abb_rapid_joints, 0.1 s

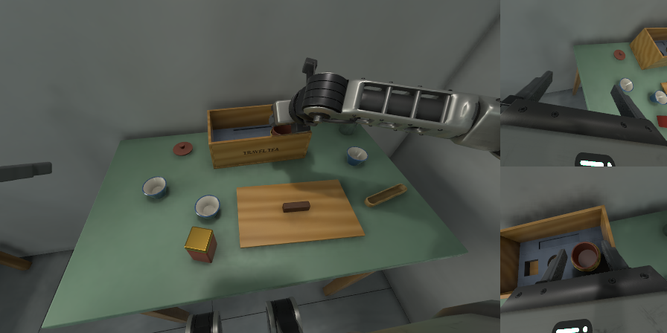R joints 75 48 -82 114 -142 73 70, 543 -172 101, 70 2 -71, 3 -100 0, 65. L joints 3 38 35 128 -114 94 -12, 411 365 160, 71 -28 -64, -37 -93 0, 110. Torso joints 327. Base. Head -9 49. Camera 117 -12 418, 65 -10 -75, -15 -99 0
T_ROB_R: MoveAbsJ [75.1,47.8,-82.2,113.8,-141.9,72.6,69.7], vmax, fine, tool0;
T_ROB_R: g_MoveTo 65.1;
T_ROB_L: MoveAbsJ [2.8,37.8,35.0,127.8,-113.7,94.1,-12.2], vmax, fine, tool0;
T_ROB_L: g_MoveTo 110.0;
Set_torso [327.2];
Set_base [0.0,0.0,0.0];
Set_head [-8.5,48.8];

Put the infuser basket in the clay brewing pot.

T_ROB_R: MoveAbsJ [79.3,50.7,-80.3,112.3,-131.5,71.6,58.2], vmax, fine, tool0;
T_ROB_R: g_MoveTo 57.1;
Set_base [-0.2,0.0,0.0];
